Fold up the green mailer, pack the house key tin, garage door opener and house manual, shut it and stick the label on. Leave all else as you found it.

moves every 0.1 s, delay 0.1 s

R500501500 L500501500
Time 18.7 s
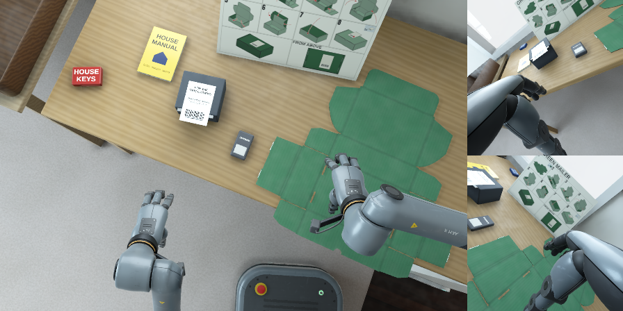C581 R562740270501600500505500600096t517487622i529606624m506607625r482607621e648703227 L458755249500600501495501400096t517513622i529394623m506393625r482393621e464777168

R500500500 L500500500
R500496500e500493500 L500496500e499493503
R500490500e500487500 L500490500e499487502
R500484499e500481500 L500484500e499482502
R500480499e500478500 L500480499e498479503
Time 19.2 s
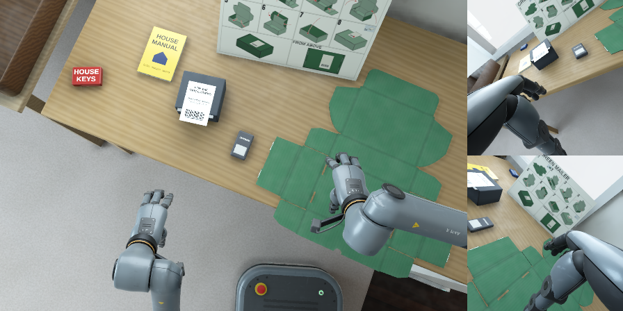C581 R561737270501600500505500600096t517487622i529606624m506607625r482607621e647700227 L458753249500600501495501400096t517513622i529394623m506393625r482393621e463774168

R500476500e499475500 L500476500e497477506
R500475500e499475500 L500476500e496476507
R500478500e500477500 L500479500e497478504
R501480500e500478500 L500480500e498478503
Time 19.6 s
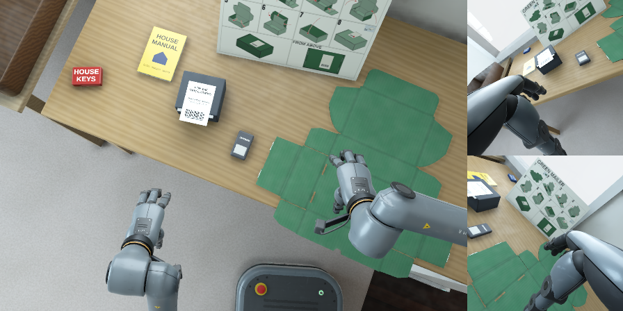C581 R561727270501600500505500600096t517487622i529606624m506607625r482607621e647690227 L458742249500600501495501400096t517513622i529394623m506393625r482393621e463765169

R501481500e500478500 L500480500e499478503
R500481500e500477500 L500480500e499478503
R500480500e499477500 L500480500e499478503
R500481500e500478500 L500482500e499478501
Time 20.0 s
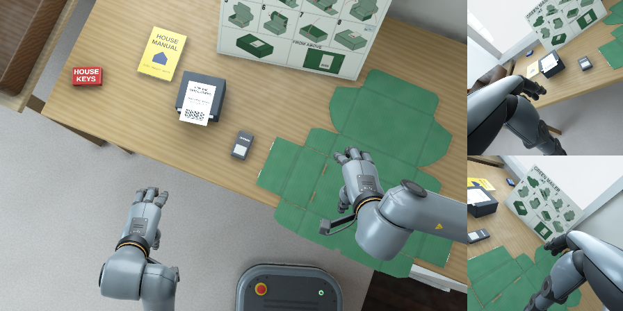C581 R562717270501600500505500600096t517487622i529606624m506607625r482607621e647681227 L458733249500600501495501400096t517513622i529394623m506393625r482393621e463755169

R500481500e500478500 L500482500e499478501
R500481500e500478500 L501481499e499478502
R500480500e500478500 L501480499e499478503
R500480500e500477500 L500480500e498478504
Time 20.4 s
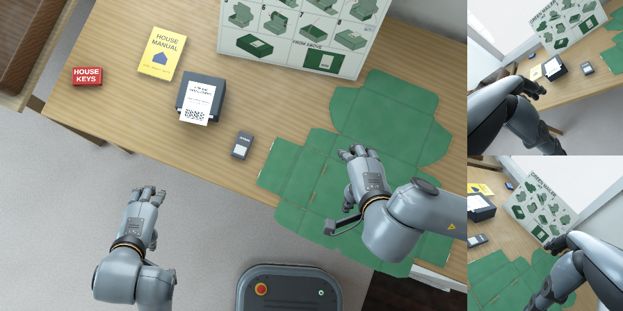C581 R562708270501600500505500600096t517487622i529606624m506607625r482607621e647672227 L458724249500600501495501400096t517513622i529394623m506393625r482393621e463746169

R500480500e500478500 L500480500e498478503
R500481500e500478500 L500481500e499478502
R500481499e500477500 L500481500e499478502
R500481500e500477500 L500481500e499478503
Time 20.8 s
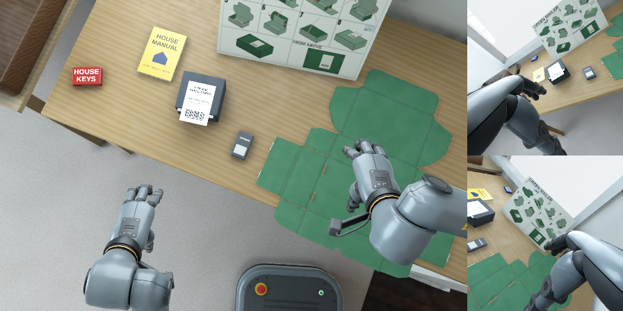C581 R561699270501600500505500600096t517487622i529606624m506607625r482607621e647663227 L458715249500600501495501400096t517513622i529394623m506393625r482393621e463737169

R500482500e500478500 L500482500e499479502
R500485500e500480500 L500485500e500480499
R500490500e500485500 L500490500e501484498
R500495500 L500496500
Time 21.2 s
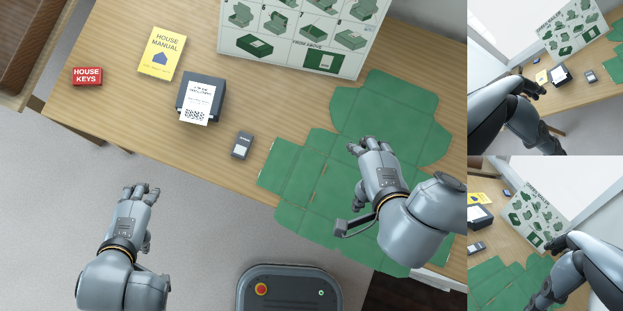C581 R561690270501600500505500600096t517487622i529606624m506607625r482607621e647653227 L458706249500600501495501400096t517513622i529394623m506393625r482393621e464727168

hold
R500501500
L500500500
hold
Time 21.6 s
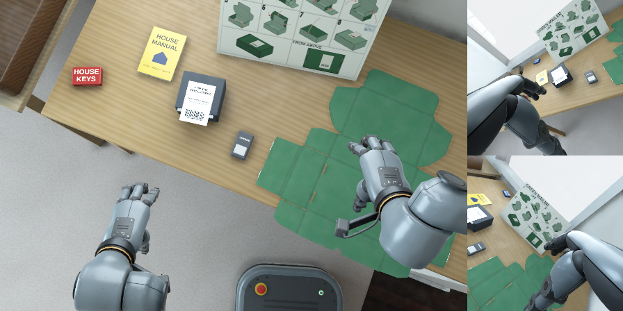C581 R561690270501600500505500600096t517487622i529606623m506607625r482607621e647653227 L458705249500600501495501400096t517513622i529394623m506393625r482393621e464727168

hold
B501500504
B503500512
B505500524
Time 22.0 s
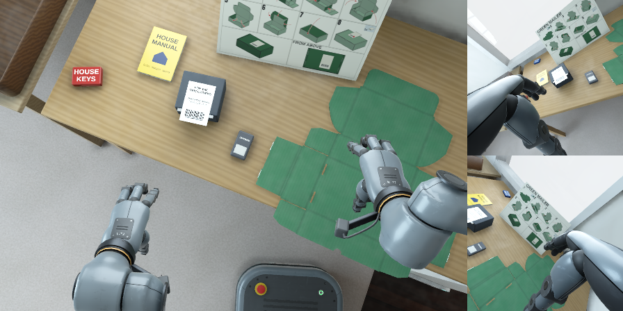C581 R560690271500600500504500600096t517487622i529606624m506607625r482607621e647653229 L457705248500600501496501400096t517513622i529394623m506393625r482393621e463727167

B508500536
R498501500 L498502500 B511500547
B513501556
L499501500 B514501563
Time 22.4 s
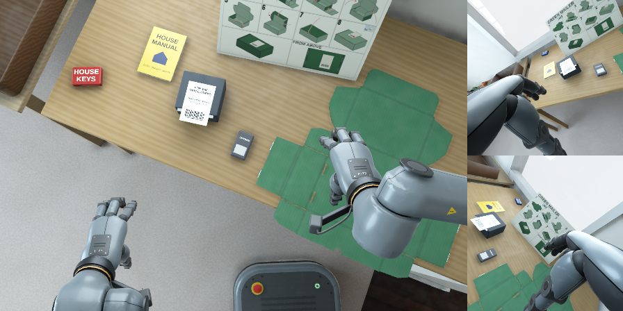C581 R546690274500600500493500600096t517487622i529606624m506607625r482607621e639653239 L446705240499600501507501400096t517513622i529394623m506393625r482393621e462727162

R499501500 L499501499 B515501568
B517501573
B518501577
R499501500 B518501579
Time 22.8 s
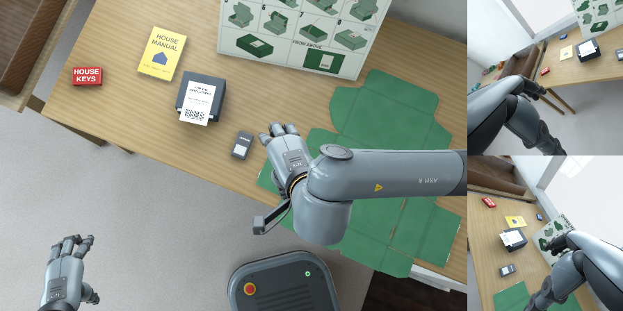C581 R519690276500600500472500596096t517487622i529606623m506607625r482607621e617653261 L428705221499600501528501404096t517513622i529394623m506393625r482393621e460727149

B518502579
B518502578
R500500499 B517501574
B516501569
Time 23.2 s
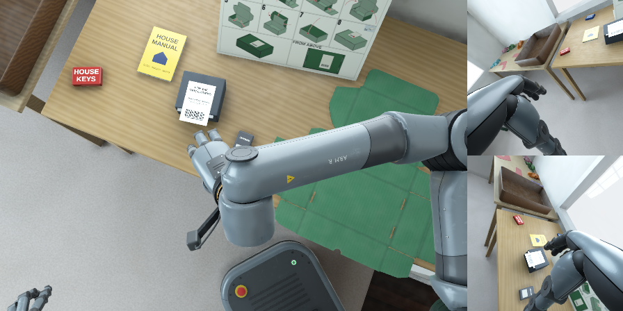C581 R488690271500600500450500587096t517487622i529606623m506607625r482607621e587653279 L412705196499600501550501413096t517513622i529394623m506393625r482393621e461727133

B515501563
B513501555
B511501546
B508501536
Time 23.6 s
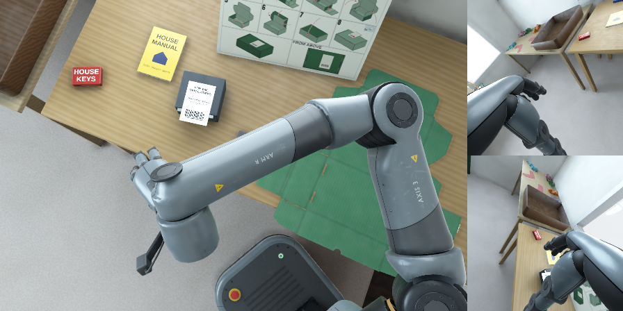C581 R465690262501600500435500576096t517487622i529606623m506607625r482607621e560652289 L405705175499600500565501424096t517513622i529394623m506393625r482393621e465727121

R502500500 L501500501 B506501525
B503500514
R502501501 L501500502 B503500502
B508500488
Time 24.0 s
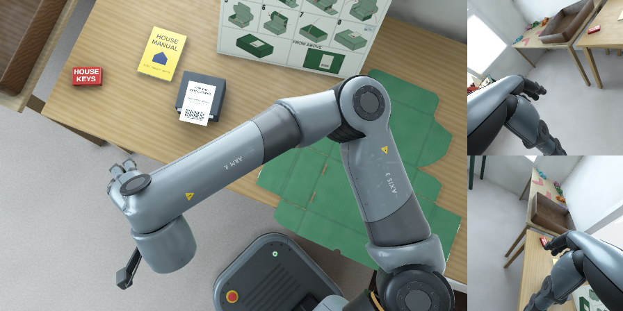C581 R458690258500600501430500571096t517487622i529606623m506607625r482607621e548652292 L403705167499600501570501428096t517513622i529394623m506393625r482393621e467727117

L501501501 B516500471
R499502504 L499502503 B525499455
R499503506 L498503505 B533499442
R500503505 L499502505 B539498433
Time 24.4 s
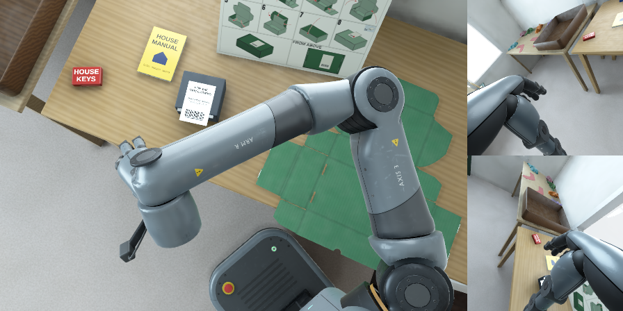C581 R461689271500600501437499578096t517487622i529606623m506607625r482607621e552652296 L398705186499600501563501422096t517513622i529394623m506393625r482393621e459727127

B543497428
B543497427
B540497433
B535498441
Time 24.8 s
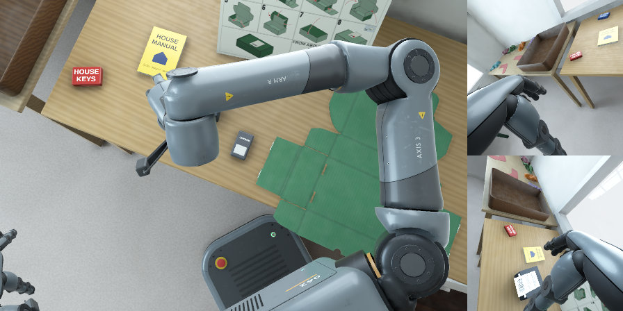C581 R473690303501600500454500589096t517487622i529606623m506607625r482607621e567652307 L394705233499600501545501411096t517513622i529394623m506393625r482393621e441726160

B529498452
B521499466
B511499482
L500500496 B502499493
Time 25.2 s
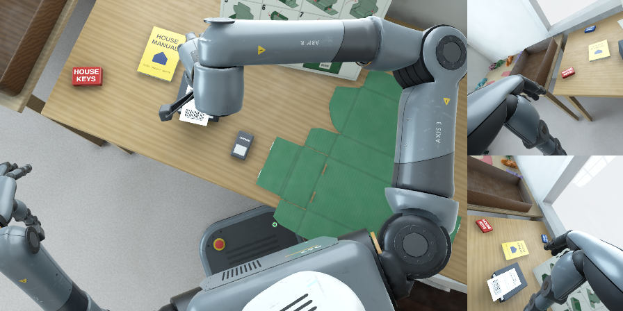C581 R484690320500600500467500594096t517487622i529606623m506607625r482607621e580653312 L396705262499600500533500406096t517513622i529394623m506393625r482393621e432726186

R499499495 B493499491
L500501496 B485500478
R501500498 B477500462
R504501500 L503499500 B470501449
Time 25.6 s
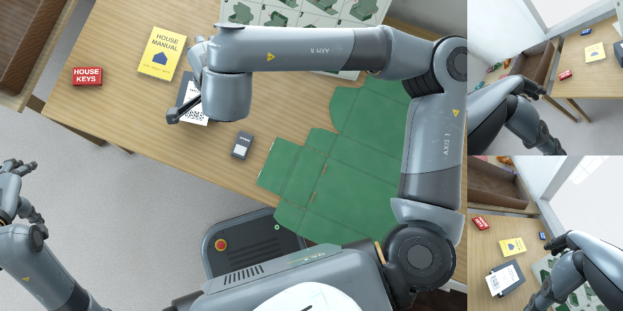C581 R492690317501600500472500596096t517487622i529606623m506607625r482607621e588652303 L401706263500600501527501404096t517513622i529394623m506393625r482393621e433727188

L503499500 B464502441
B459502433
R500499498 L500501498 B456503428
L500501499 B453503424
